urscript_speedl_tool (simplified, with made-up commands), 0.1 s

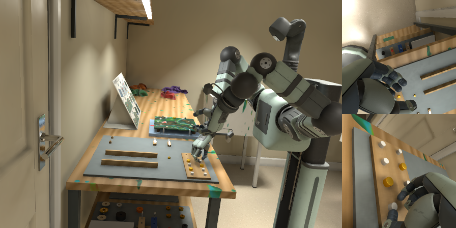R 167 476 1140, 0 100 0, -69 0 -72, 10, tips 14 23 90, 15 55 91, 6 36 62, -8 34 55. L 101 232 872, -61 24 76, -15 -97 19, 25, tips 12 -21 105, 18 -58 106, 4 -58 106, -10 -58 102. Base. Camera 500, 2 24 97, 100 -9 0

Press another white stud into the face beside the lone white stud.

right: speedl(in_tool([-0.005, 0.000, 0.015, 0.00, 0.00, 0.00]), a=5)
right: rq_move(245)
right: set_thumb([0.000, 0.000, 0.000])
right: set_index([0.000, -0.010, 0.000])
right: set_middle([0.000, 0.000, 0.000])
right: set_ring([0.000, 0.000, 0.000])
left: speedl(in_tool([0.000, 0.000, 0.000, 0.00, 0.00, 0.00]), a=5)
left: rq_move(176)
left: set_thumb([0.000, 0.000, 0.000])
left: set_index([0.000, 0.000, 0.000])
left: set_middle([0.000, 0.000, 0.000])
left: set_ring([0.000, 0.000, 0.000])
set_base([0.000, 0.000, 0.00])
